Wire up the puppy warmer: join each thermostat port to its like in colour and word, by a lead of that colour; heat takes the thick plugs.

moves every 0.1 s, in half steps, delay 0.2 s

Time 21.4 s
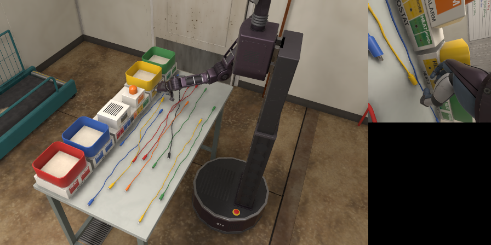C545 R477806619515584552405498530017t514519591i514560592m506536562r492534555l482533550e556753610

R499510493503500497500
hold
hold
hold
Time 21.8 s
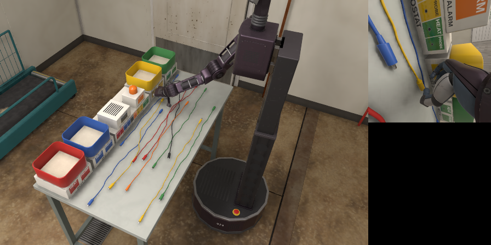C545 R476809617518582555405500531017t514519591i514560592m506536562r492534555l482533550e551750608

hold
hold
R501516498t501505500i501495500
R501530498e486488498
R502536496i501495500e479486498
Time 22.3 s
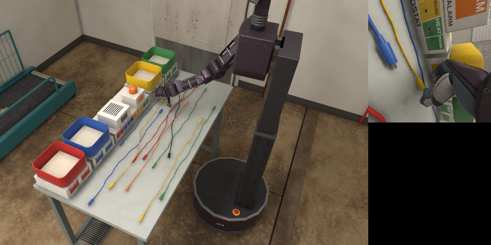C545 R476810617518582555405500531015t514520591i514559592m506536562r492534555l482533550e551750608

R501530498i500495500e481486499
R501518498t500501500i500495500e488490497
Rt500502500i501495500e493494501
R501504498t500503500i500495500
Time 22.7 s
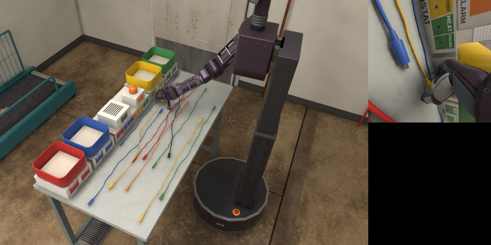C545 R476816617518582555405500531008t514524591i515553592m506536562r492534555l482533550e547747607

Rt500504500i500495500
Rt500499500i500499500e498498506
Rt501504498i501495498m500500499r500500499l500500499
R504506500t502509495i502491495m500500498r500500497l501500498
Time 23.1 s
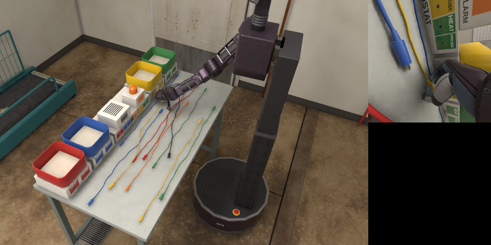C545 R476816617518582555405500531005t514526591i515549592m506536562r492534555l482533550e546747608

Rt502512494i503488494m500500497
Rr500500498l501500498
Rt501511495m500500497r500500498l500500498
Rr500500498
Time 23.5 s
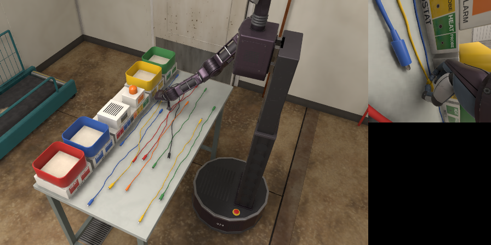C545 R476816617517582555405500531003t515527590i515549591m506536560r492534553l483533548e546747608

R503500497t502515492i503485491m500500497r500500498l500500498
R503494497t502516491i503484490r500500498e500500511
R503480493500498500500m500500497r500500498l501501498e503500523
R503464488500494500500i503484490r500500498e511506531
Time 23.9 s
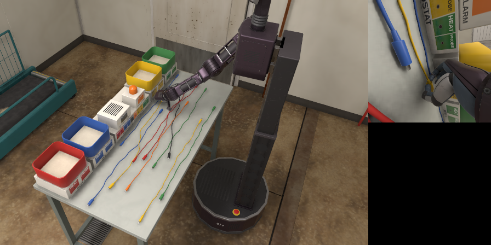C545 R476815617518582555405500531002t515528590i516548591m506536556r492534550l482533545e546747609

R506454485499486497500t502512495i502488493r500501498l500501498e526516537
R514452486497476497500t501509496i501490494m500501499
R522454488496464494500t501511495i502488493
R531460487495454491500t502513494i503487492m500501499r500501499l500501500
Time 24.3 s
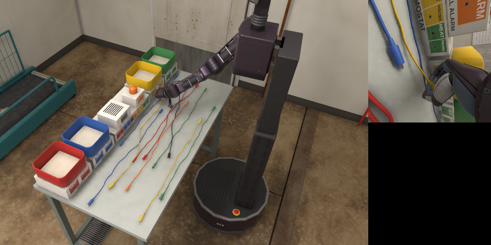C545 R477808614514582555402501522002t514528590i515548592m506536554r492535548l482534543e551749617

R532468490496446490500t502515493i503485491
R529474493497444492500t503516491i502484489l500501500
R521482496498444490500r499501499
R513490499498444490500
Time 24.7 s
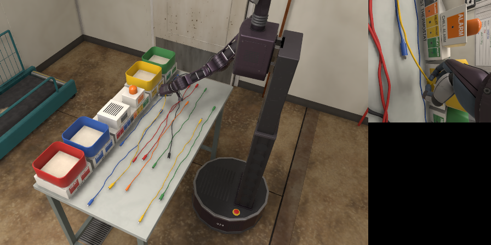C545 R483801613499583555401507488003t514528590i515548592m506537553r492535547l482535543e560751630

R506496502498444488500e504472564
R503500503500444489500
R500502506500444489500
R497506507502444490500
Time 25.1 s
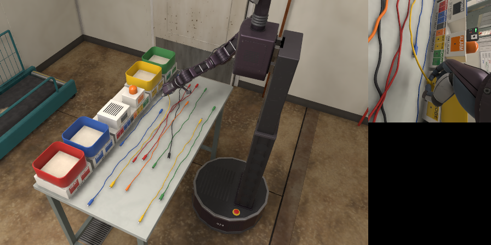C545 R484800613485584551413514452002t514528590i516548592m506537553r491536547l482535543e562747643

R492510510502446490500
R487516510504446491500
R482520512504452491500
R475524513503460493500
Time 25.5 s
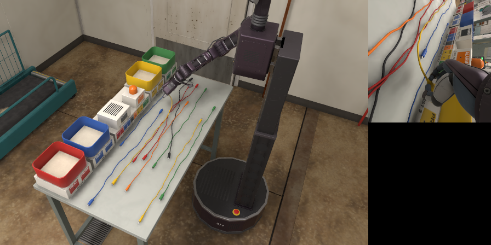C545 R483802615472585545438520424002t514528590i516548592m506537553r491536547l482535543e559740651

R472526516502470494500
R470526516501482498500
R474522511500490500500t502514493i503486491
R482516508t502509496i502490494
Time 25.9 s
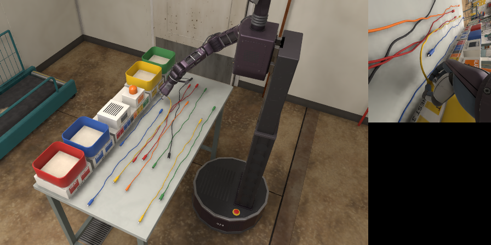C545 R477807618466585540457523413002t514528590i516548592m506537553r491536547l482535543e552734651

R488508504502498501500t501507497i501492495
hold
hold
Ri502492496
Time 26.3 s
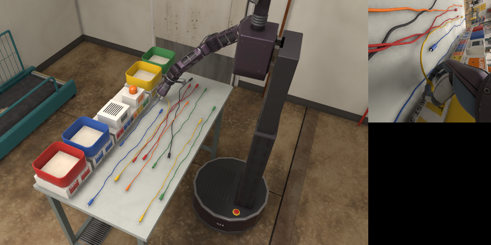C545 R474810619465585540459524412003t515527590i515548592m506537553r491536547l482535543e549734649

R502500496
hold
R496500498499500497500
R491498501498500495500
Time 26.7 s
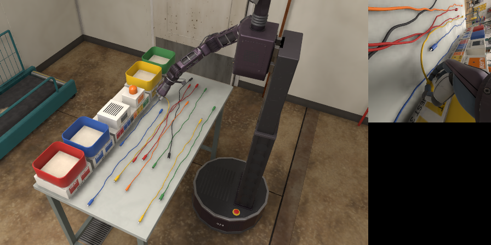C545 R474810619465585540459524412003t515527590i517548592m506537553r491536547l482535543e549734649

R488498502
R488498502
R490500502
R492498503
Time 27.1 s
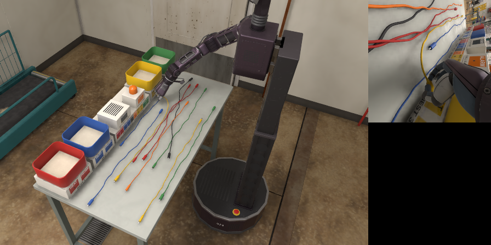C545 R472810620467586539459524412003t515527590i517548592m506537553r491536547l482535543e547733648

R493498501
R494498500
hold
Rt501509497i500491495
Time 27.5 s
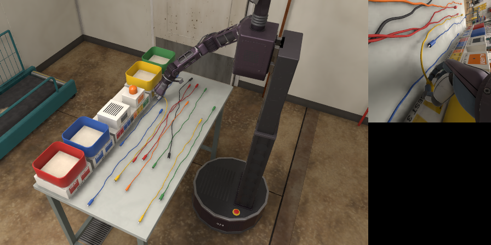C545 R471810620467586539459524412003t515527590i517548592m506537553r491536547l482535543e546732647

R497500501t502511496i501490494
Rt502512495i502488493
Rt501514493i502487492
Rt501515492i501485490
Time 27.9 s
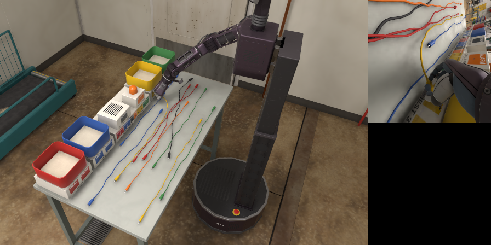C545 R471810620467586539459524412003t516527590i518548592m506537553r491536547l482535543e545732647

R503498497t501517491i502484489
R511498494
R516500492
Rt500512494i502488493
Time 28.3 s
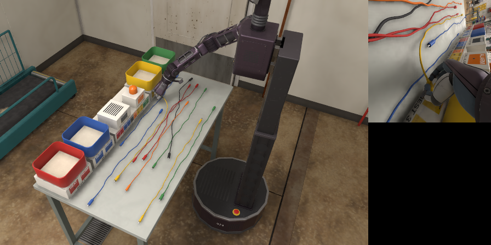C545 R471810620467586539459524412003t516528590i516548592m506537553r491536547l482535543e546733647

Rt500507497i501492496
hold
hold
hold
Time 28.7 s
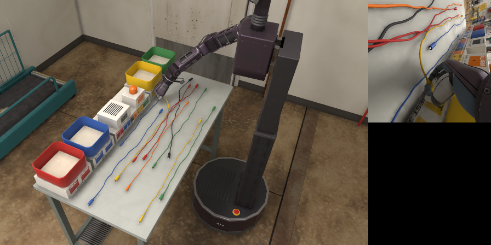C545 R473810620467586539459524412003t515527590i515548592m506537553r491536547l482535543e547733648

R496498498502500501500
R493498501
R491498501501500503500
R491498501
R491498501
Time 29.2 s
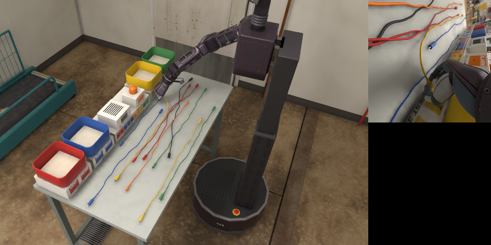C545 R472810620467586539459524412003t515527590i515548592m506537553r491536547l482535543e546733647

R493498501
hold
R496500500t500510496i502491495
Rt499512494i502489493
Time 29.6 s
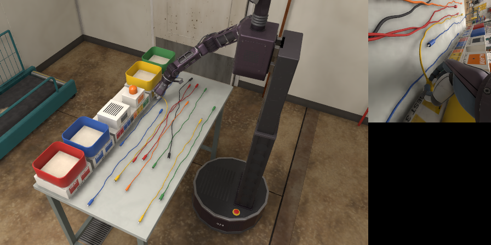C545 R470810620466586539459524412003t516527590i515548592m506537553r491536547l482535543e546733647

Rt500513493i503488492
Rt500515492i502486491
Rt500516491i501485490
Rt500517491
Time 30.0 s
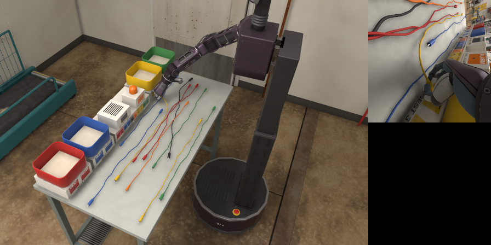C545 R470810620466585539459524412003t516527590i516548591m506537553r491536547l482535543e545733646

R500498500
R506498496e500494504
R514498493
R512500492t500515492i503486491
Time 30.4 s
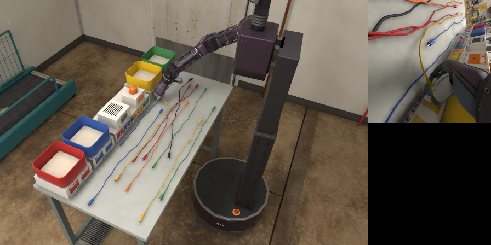C545 R470810620466585539459524412003t516528590i516548591m506537553r491536547l482535543e546732647

R509500493
Rt501510495i502490494
Rt501507497i502492496
hold
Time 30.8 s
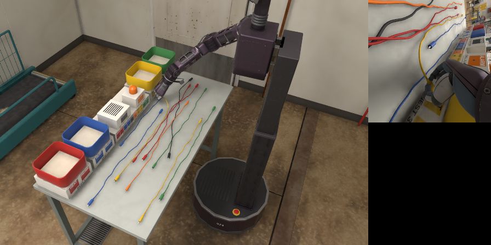C545 R472810620466585539459524412003t515528590i515548592m506537553r491536547l482535543e546732648

Ri501492496
hold
R500498500501500498500
R498498504
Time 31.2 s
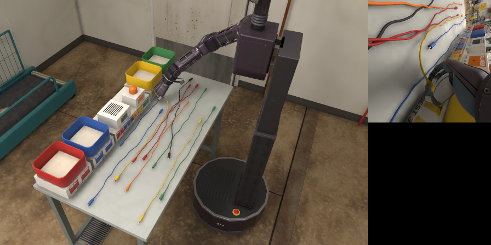C545 R472810620466585539459524412003t515527590i516548592m506537553r491536547l482535543e547732648

R498498504501500498500
R499498502
R498498499
R496498500
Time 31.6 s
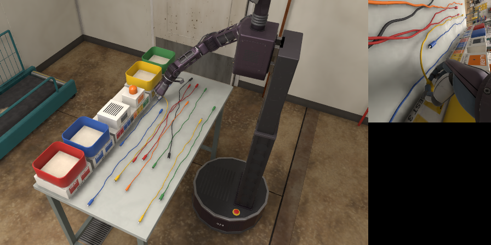C545 R472810621467586539459525412003t515527590i516548592m506537553r491536547l482535543e546732648

R493498501
R493498501
R494498500
R496500500t500510496i501491495
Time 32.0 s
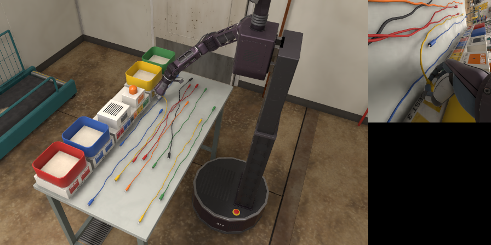C545 R471809621467586539459525412003t515527590i516548592m506537553r491536547l482535543e545731647

Rt501511495i502489494
Rt501513493i503488492
Rt501515492i503486491
Rt501517491i503484490
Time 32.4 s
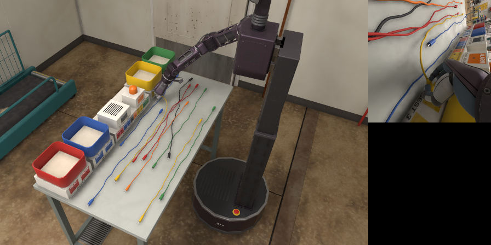C545 R471809621467586539459525412003t515527590i515548592m506537553r491536547l482535543e545731647

R506498496
R514498493
R514500493t501515492i502486490
Rt501510495i501490494
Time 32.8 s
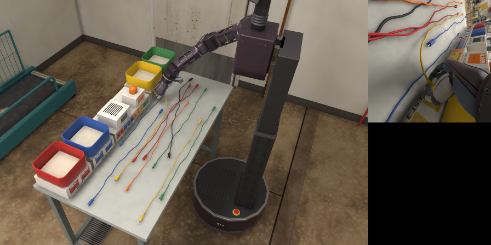C545 R472809621467586539459525412002t515528590i516547592m506537553r491536547l482535543e546732648

Rt501507497i500492496
hold
hold
R499500497498502495500i502492495
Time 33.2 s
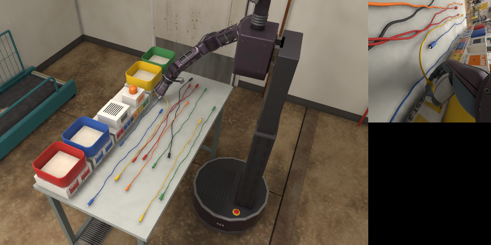C545 R472809620467586540459525412003t514527590i515548592m506537553r491536547l482535543e546732648

R497500497495504491500
hold
R499500497497502497500
R497500501
